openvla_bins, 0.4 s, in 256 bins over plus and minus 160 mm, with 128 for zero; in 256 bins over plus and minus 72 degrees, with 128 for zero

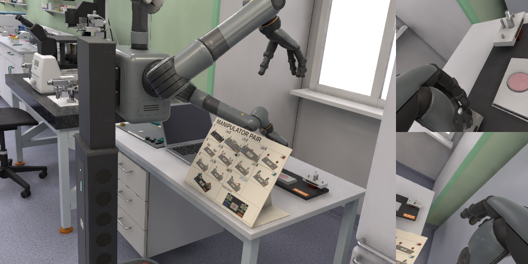R 249 -185 1218, -7 95 31, 95 -3 31, 96, tips 17 -13 122, 29 106 123, 6 107 125, -18 107 121. L 357 123 1801, -7 94 32, -99 -4 -10, 12, tips 17 -33 123, 25 -60 124, 6 -62 123, -14 -43 56. Base. Camera 715, 7 -95 -31

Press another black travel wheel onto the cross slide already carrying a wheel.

128 128 128 128 128 128 255 128 128 128 128 128 128 128 128 128 128 128 128 127 130 129 128 128 128 0 128 128 128 128 128 128 128 128 128 128 128 128 128 128 128
